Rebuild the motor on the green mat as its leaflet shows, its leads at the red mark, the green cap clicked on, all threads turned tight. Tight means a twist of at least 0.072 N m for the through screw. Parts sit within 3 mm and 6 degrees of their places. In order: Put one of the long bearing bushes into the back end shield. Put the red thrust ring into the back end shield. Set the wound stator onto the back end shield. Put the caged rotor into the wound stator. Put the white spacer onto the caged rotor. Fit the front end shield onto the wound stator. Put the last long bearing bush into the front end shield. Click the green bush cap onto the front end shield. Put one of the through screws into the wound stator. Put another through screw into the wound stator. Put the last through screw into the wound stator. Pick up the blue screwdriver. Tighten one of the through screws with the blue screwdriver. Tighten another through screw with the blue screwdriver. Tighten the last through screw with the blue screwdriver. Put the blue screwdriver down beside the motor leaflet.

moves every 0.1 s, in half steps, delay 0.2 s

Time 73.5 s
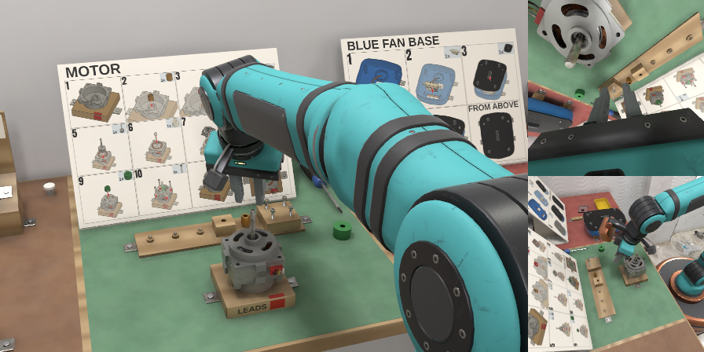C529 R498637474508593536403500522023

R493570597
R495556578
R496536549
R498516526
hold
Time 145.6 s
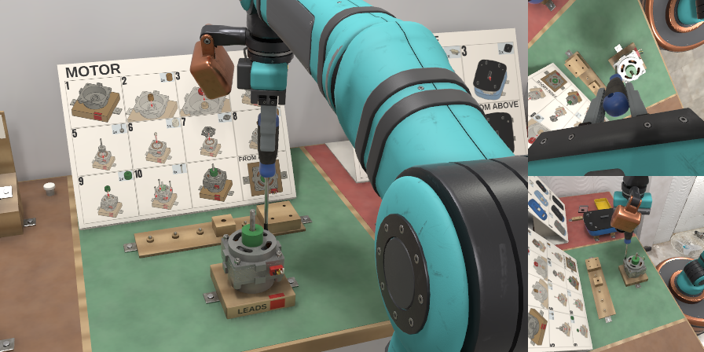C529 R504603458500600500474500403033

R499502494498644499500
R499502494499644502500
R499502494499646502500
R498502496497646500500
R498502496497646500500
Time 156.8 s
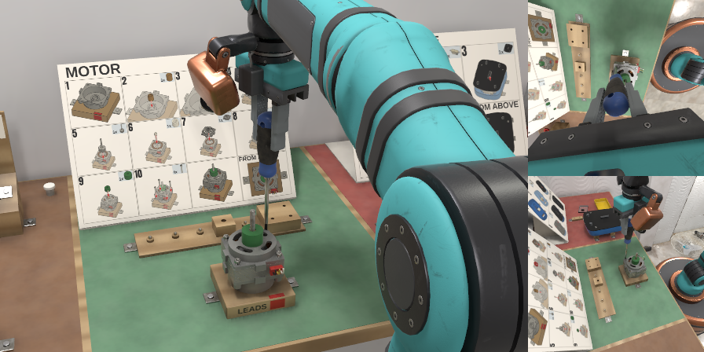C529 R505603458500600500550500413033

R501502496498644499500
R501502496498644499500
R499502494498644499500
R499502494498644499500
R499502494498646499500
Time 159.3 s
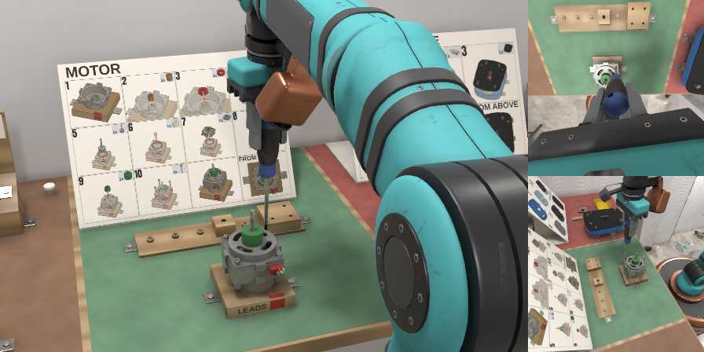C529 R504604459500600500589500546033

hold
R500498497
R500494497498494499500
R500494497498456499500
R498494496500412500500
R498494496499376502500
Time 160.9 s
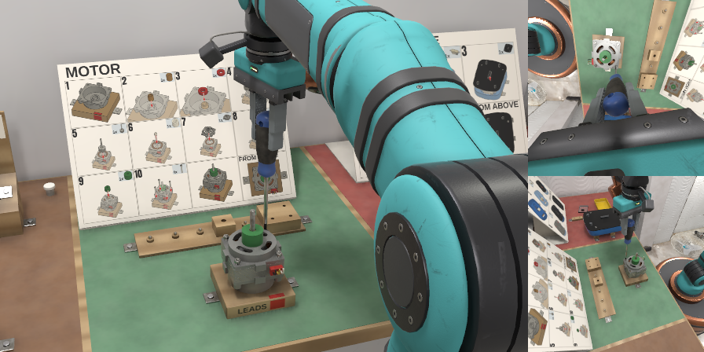C529 R504603458500600500428500569033

R502498497499356502500
R502498497499356502500
R502498497500356500500
R502498497498358499500
R502498497498358499500
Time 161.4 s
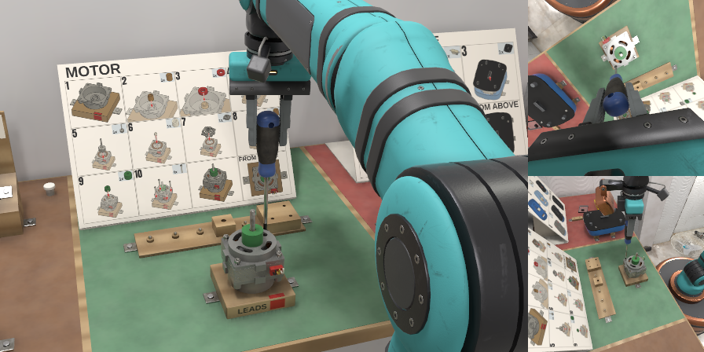C529 R504603458500600500403500475033

R501498498497358500500
R501498498497356500500
R501498498497356500500
R501498498499356502500
R501498498499358502500
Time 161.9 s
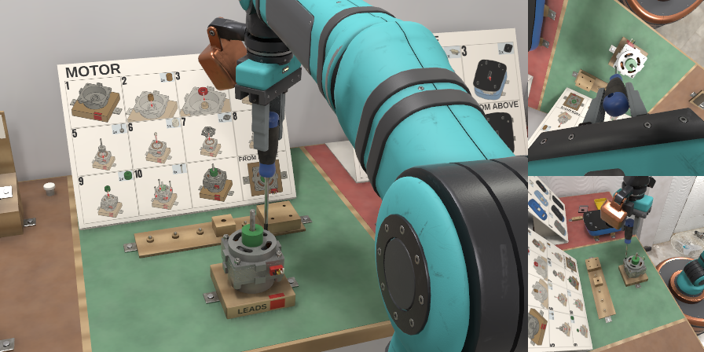C529 R504603458500600500470500405033

R501498498499360502500
R501500498498394499500
R501506498498440499500
R501506498498512499500
R501504496498574499500
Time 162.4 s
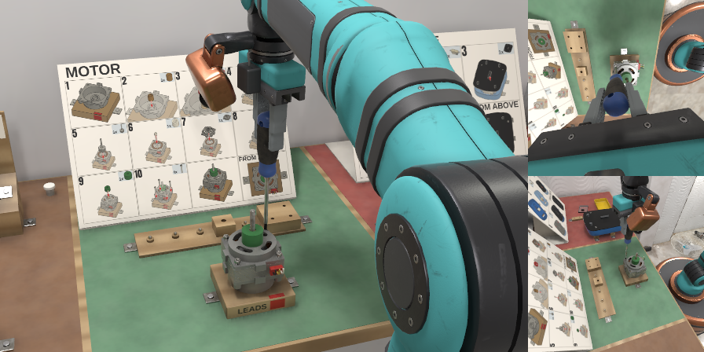C529 R505603458500600500558500419033

R501504496498620499500
R501502496498638499500
R501502496498644499500
R499502494498644499500
R499502494498646499500
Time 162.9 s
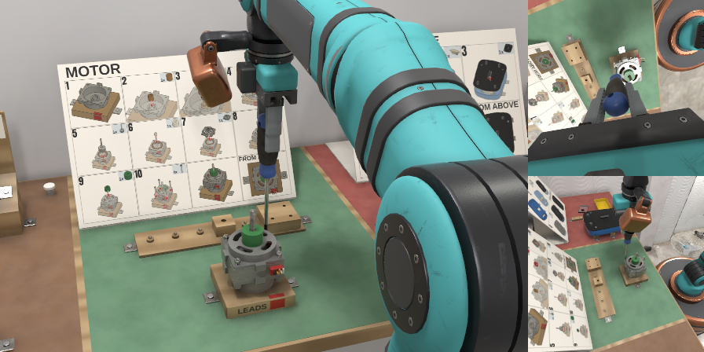C529 R505604458500600500504500400033

R499502494498646499500
R499502494498646499500
R499502494498646499500
R498502496498644499500
R498502496497644500500
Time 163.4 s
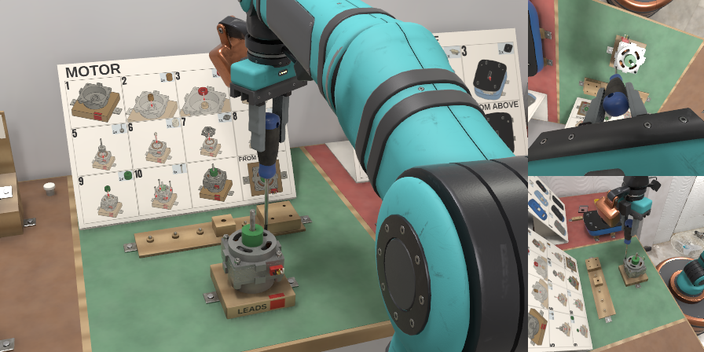C529 R504604458500600500417500444033

R498502496497644500500
R498502496497646500500
R498502496497646500500
R500502497497646500500
R498502499497646500500
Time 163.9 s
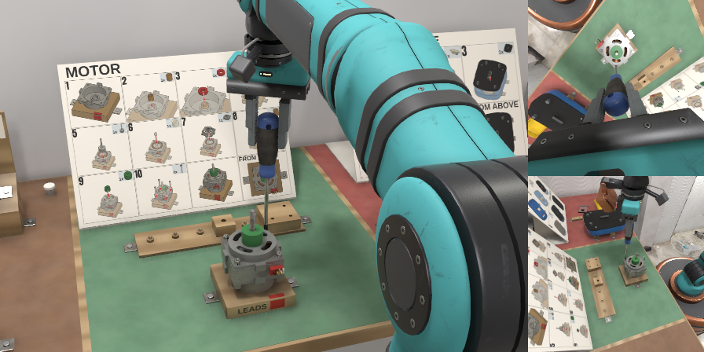C529 R504604458500600501409500541033

R498502499497646500500
R498502499498644499500
R500502497498644499500
R501502498499644502500
R501502498499646502500
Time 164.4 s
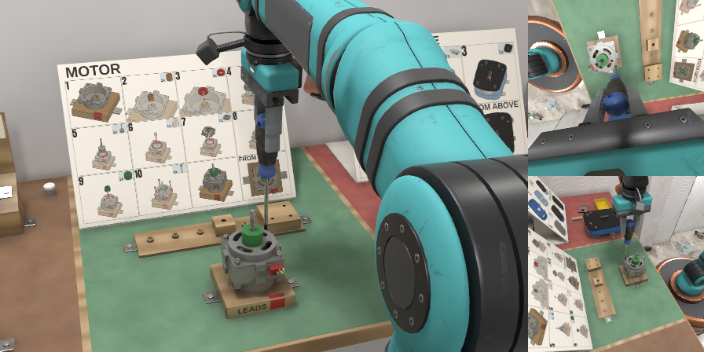C529 R504604458501600500487500599033

R501502498499646502500
R501502498498646499500
R501502498497616500500
R501502498497572500500
R500502497499532502500
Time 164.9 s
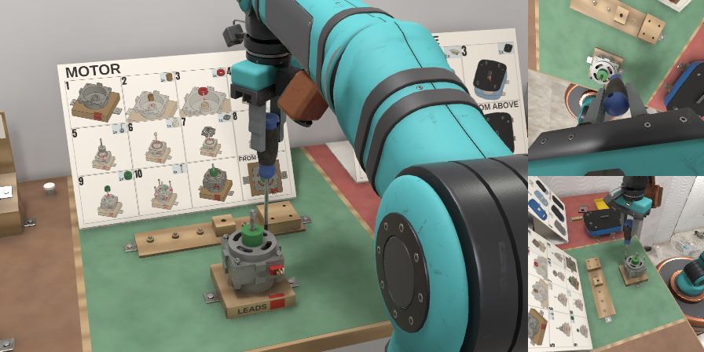C529 R504604459501600500577499563033

hold
hold
R500502497
hold
R500498497
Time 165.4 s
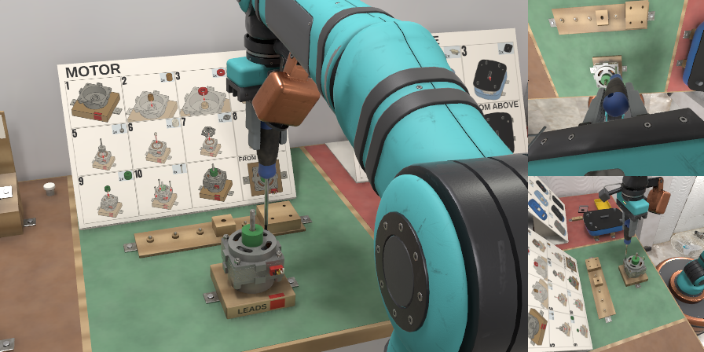C529 R504604459500600500589500545033

R500494497499490502500
R500494497499452502500
R500494497499408502500
R498494496499374502500
R498496496500360500500
R498496496500358500500
R501498496500358500500
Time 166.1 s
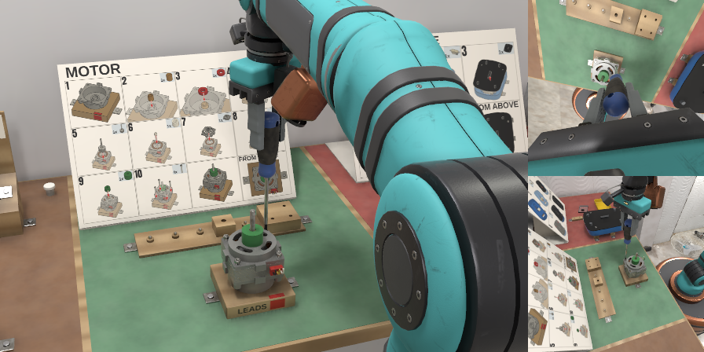C529 R504603459500600499557501582033

R501498496500358500500
R501498496500356500500
R501498496500356500500
R501498496499356502500
R501498496499358502500
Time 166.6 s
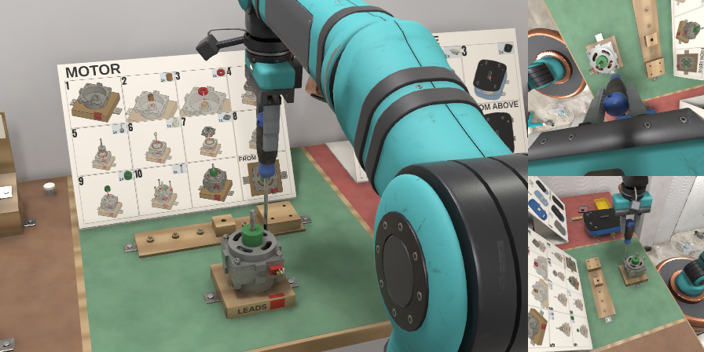C529 R504603458500600500460500592033

R501498496499358502500
R501498496500358500500
R502498497500356500500
R502498497499356502500
R502498497499356502500
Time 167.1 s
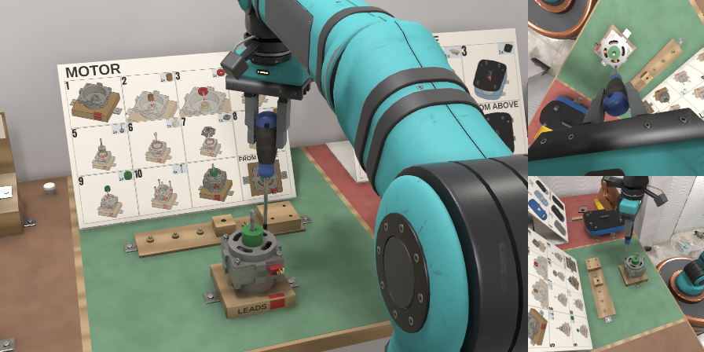C529 R504603458500600500401500514033

R502498497499358502500
R502498497499358502500
R502498497497358500500
R503498500498356499500
R501498498498356499500
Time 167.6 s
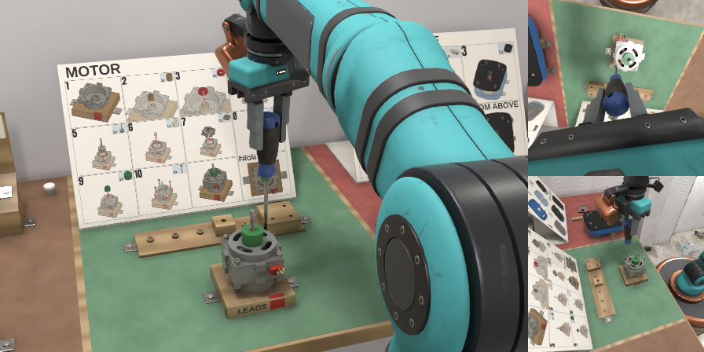C529 R504603458500600500436500423033

R501498498497356500500
R501496498499358502500
R501498498497362500500
R501502498497398500500
R500506500498446499500
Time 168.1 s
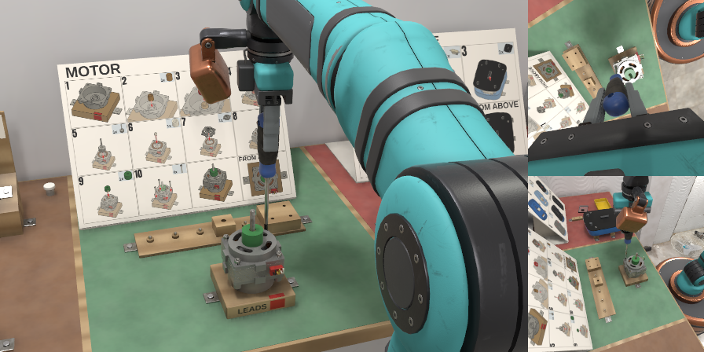C529 R505603458500600500532500405033

R500506497498520499500
R501504496498580499500
R501504496498622499500
R501502496498640499500
R501502496498644499500
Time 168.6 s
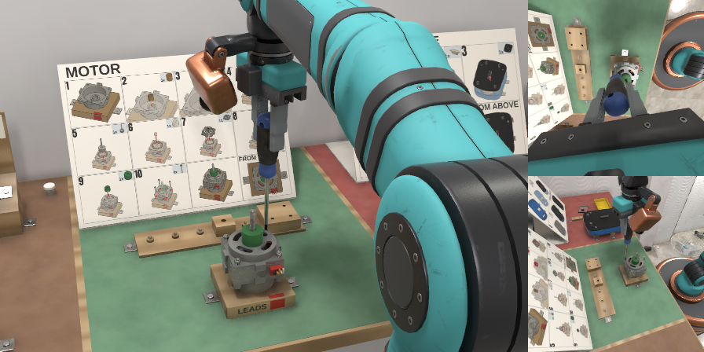C529 R505604458500600500540500409033

R499502494498646499500
R499502494498646499500
R499502494498646499500
R499502494498644499500
R499502494498644499500
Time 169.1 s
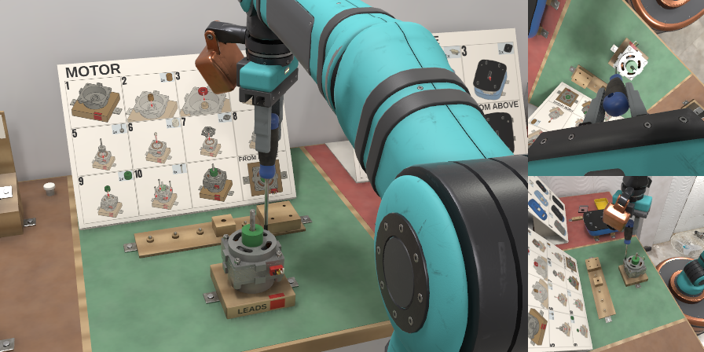C529 R504604458500600500444500417033

R498502496498646499500
R498502496498646499500
R498502496497646500500
R500502497497644500500
R500502497497646500500
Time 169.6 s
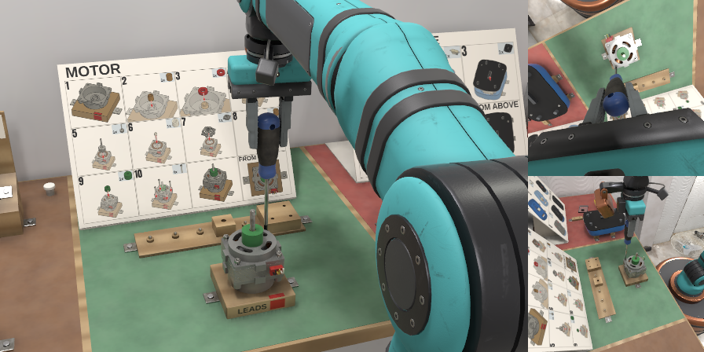C529 R504604458500600500400500504033

R498502499498646499500
R498502499498646499500
R498502499498644499500
R500502497498644499500
R500502497500646500500
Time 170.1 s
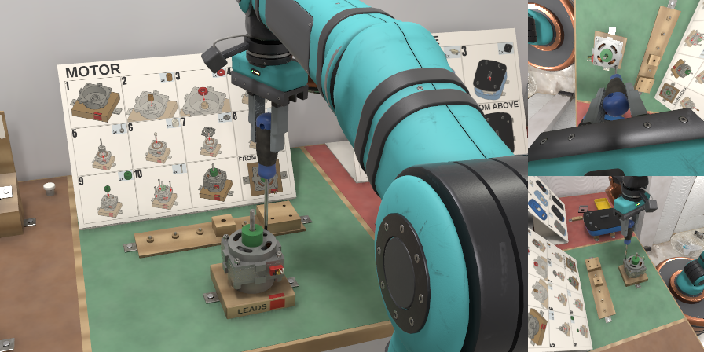C529 R504604458500600500450500587033

R501502498500646500500
R501502498499646502500
R501502498497646500500
R501502498497644500500
R501502498497614500500
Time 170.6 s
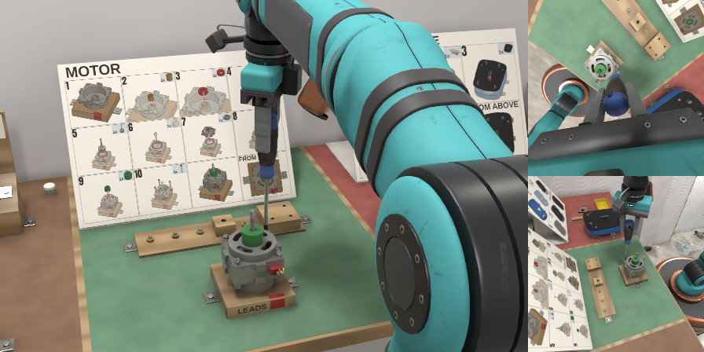C529 R504604459500600500548500588033

hold
R500502497497528500500
hold
R501502496500504500500
hold
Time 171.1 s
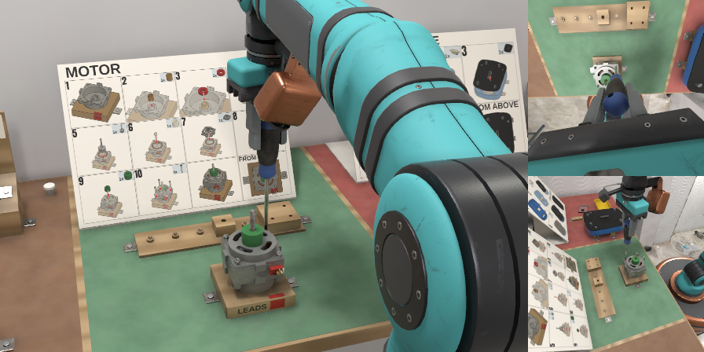C529 R504604459500600500589500546033

hold
R500502497
hold
R500498497
R500494497497488500500
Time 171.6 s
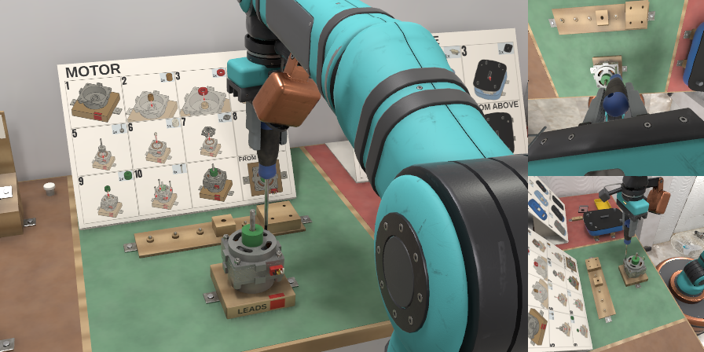C529 R504604459500600500589500545033

R500494497497446500500
R500494497499404502500
R499494494499372502500
R499494494499360502500
R498496496500358500500
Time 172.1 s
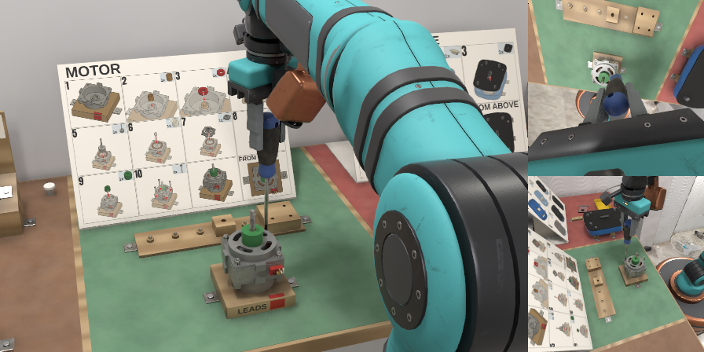C529 R504603459500600500563500578033

R500498497500358500500
R500498497500358500500
R501498496500356500500
R501498496500356500500
R501498496500356500500
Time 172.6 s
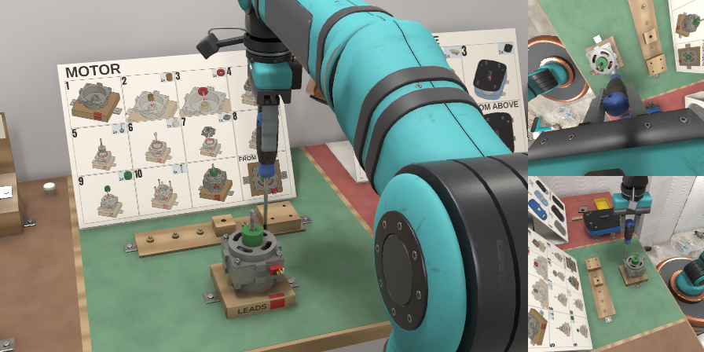C529 R504603458500600499468501595033

R501498496499358502500
R502498497499358502500
R502498497499358502500
R502498497499356502500
R502498497500356500500
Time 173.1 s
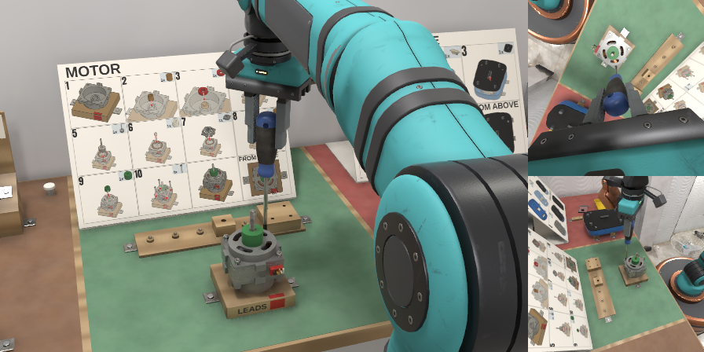C529 R504603458500600499402500522033

R502498497500356500500
R502498497499358502500
R502498497499358502500
R501498498499358502500
R501498498499356502500
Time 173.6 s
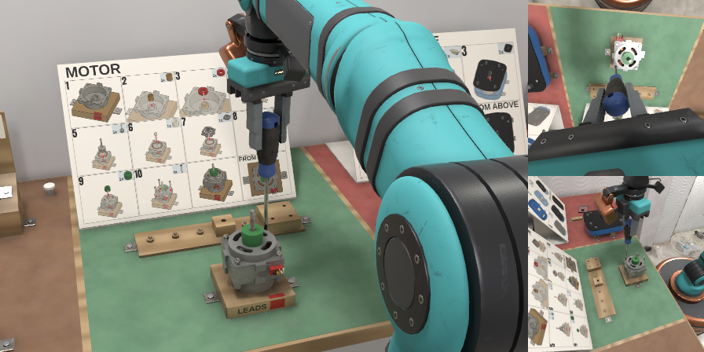C529 R504603458500600500430500429033

R501498498497356500500
R503498500498356499500
R501498498500358500500
R501498498500364500500
R501502498499402502500
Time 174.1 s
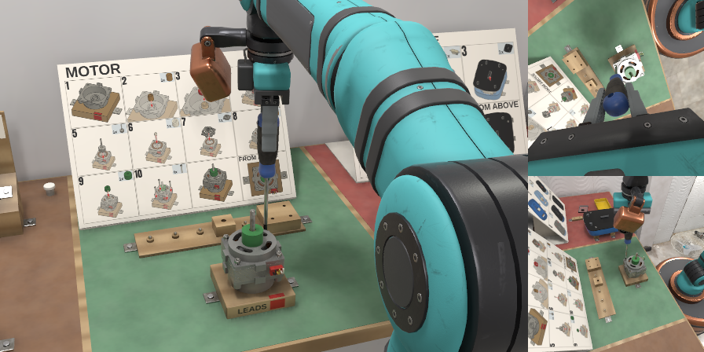C529 R505603458500600500524500403033

R501506498498454499500
R501506498498526499500
R501504496498586499500
R501502496498624499500
R501502496498640499500
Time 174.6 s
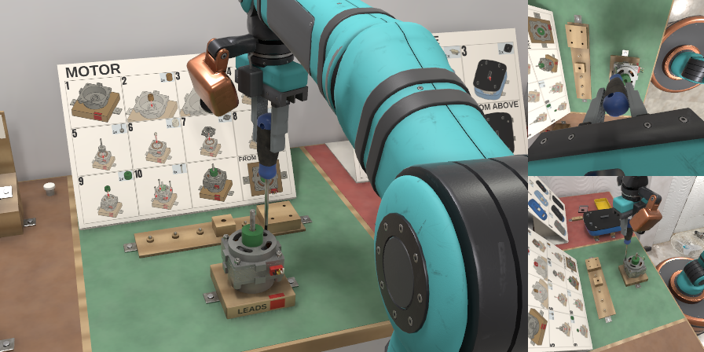C529 R505604458500600500547500412033

R499502494498644499500
R499502494498646499500
R499502494498646499500
R499502494498646499500
R499502494498646499500
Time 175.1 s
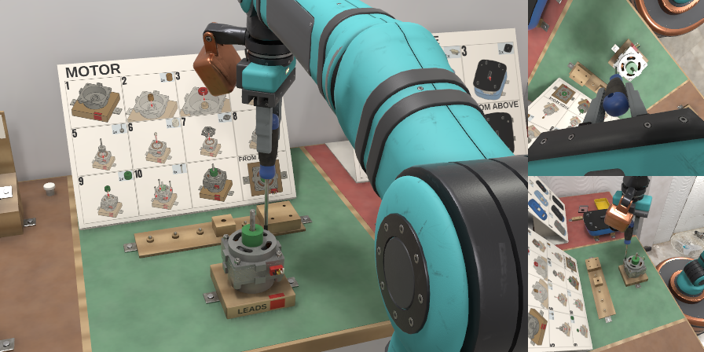C529 R504604458500600500451500413033

R498502496498646499500
R498502496498644499500
R498502496497644500500
R500502497498644499500
R500502497500646500500
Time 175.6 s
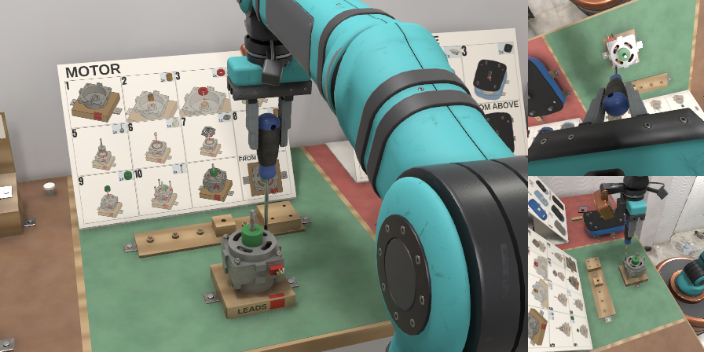C529 R504604458500600500400500495033

R500502497498646499500
R498502499497648500500
R498502499497648500500
R498502499498648499500
R500502497500636500500
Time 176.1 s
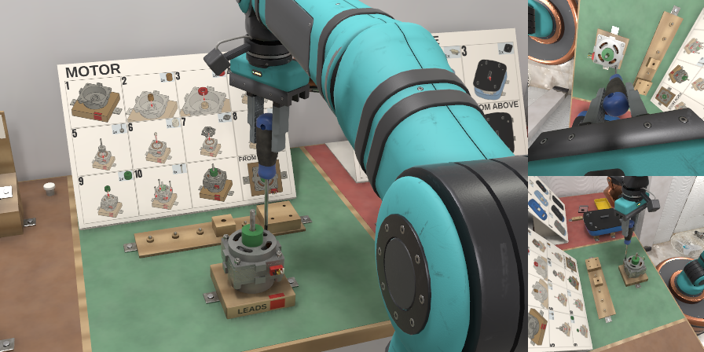C529 R504604458500600500443500582033

R500502497500598500500
R500502497499556502500
hold
hold
hold
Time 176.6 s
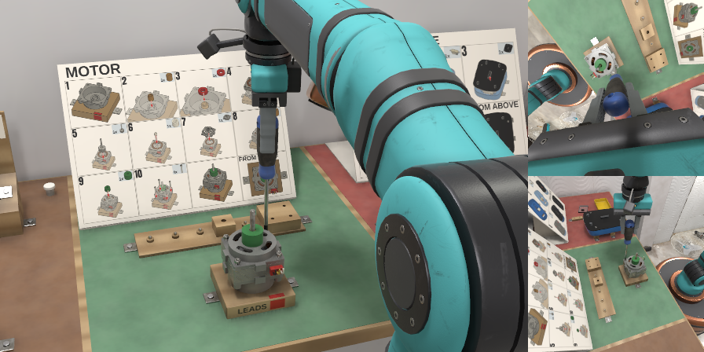C529 R504604458500600500500500600033

hold
R500500497497490500500
R501496496497474500500
R501484496497460500500
R501474496500448500500
R502470494500424500500
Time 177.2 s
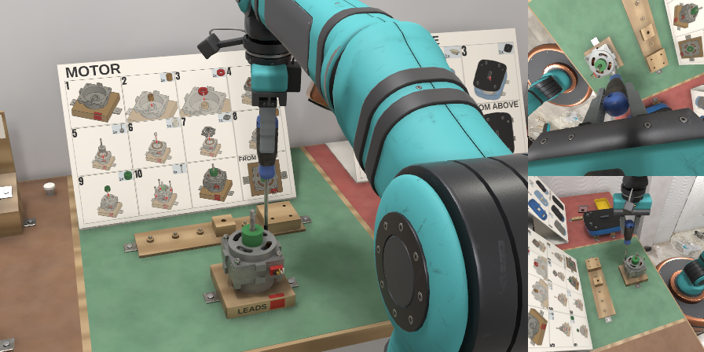C529 R504604459500600500493500600033

R504476495502394501500
R507484490500372500500
R508488486502362501500
R511488481502360501500
R514490478502358501500
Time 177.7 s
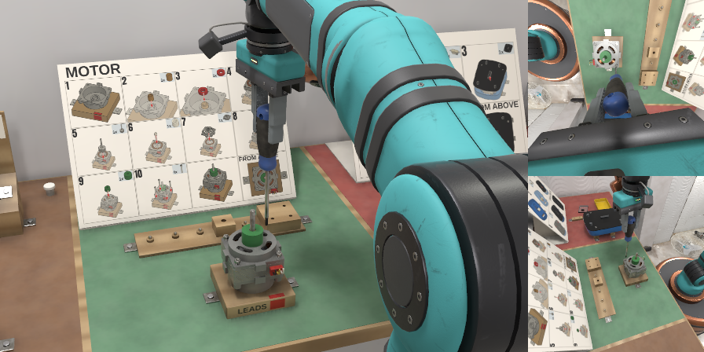C529 R505600458500600499434501575033

R516492475500358500500
R517494473500358500500
R516494472500358500500
R514494471502358501500
R511496471502360501500
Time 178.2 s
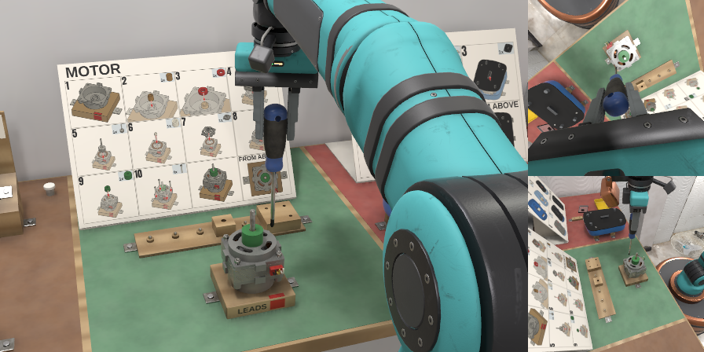C529 R507599453500600500401500484033

R509498472500360500500
R507498470500360500500
R504496471498358499500
R503496470500358500500
R502498474500358500500
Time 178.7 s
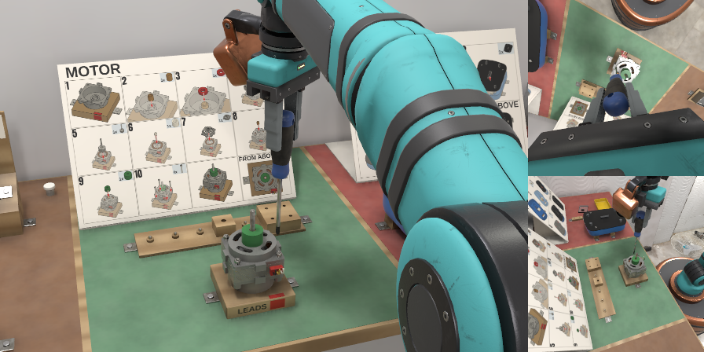C529 R509598448500600500460500408033

R500500480500358500500
R499500484500358500500
R498500489498358499500
R500502493498358499500
R501502496498360499500
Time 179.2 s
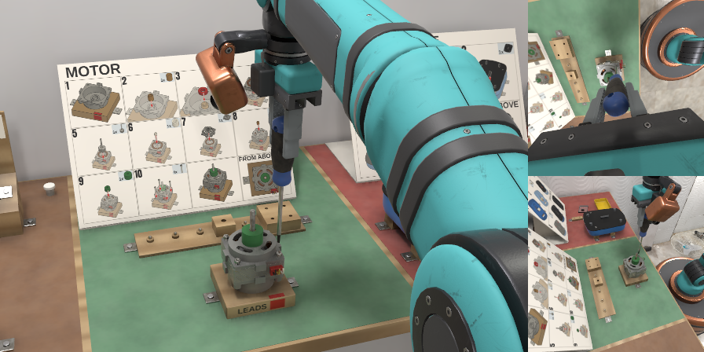C529 R509599443500600501557501418033

R500504497500366500500
R498502499500404500500
R498500499500446500500
hold
hold
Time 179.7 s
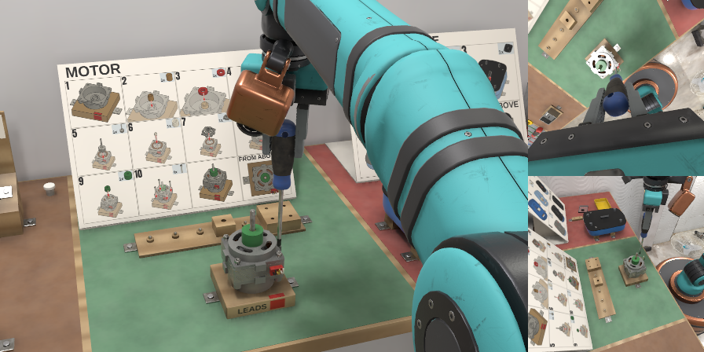C529 R509599443500600500600500492033

hold
hold
R503506500
R502514501
R502522501
R501520498500506500500
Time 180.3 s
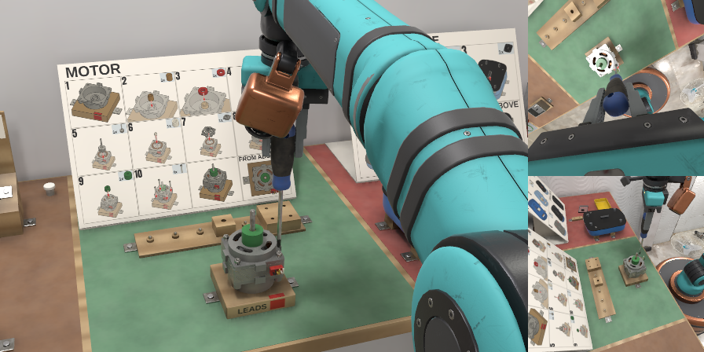C529 R509600443500600500600500496033

R502514497500544500500
R504504495500588500500
R502504497500624500500
R502504497500638500500
R504504495500642500500
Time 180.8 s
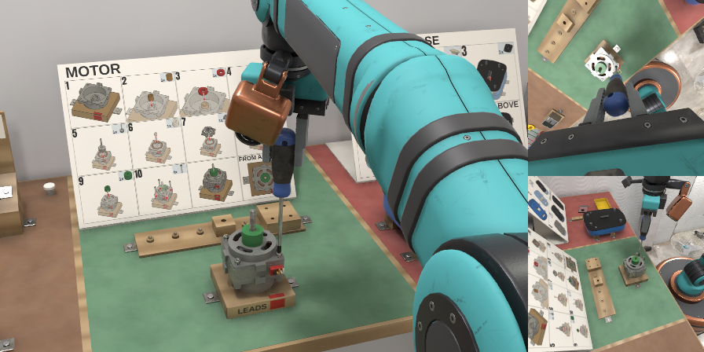C529 R509603443500600500592500460033

R504504495500644500500
R502504494500644500500
R502504494498644499500
R502504494497644500500
R500502493499644502500
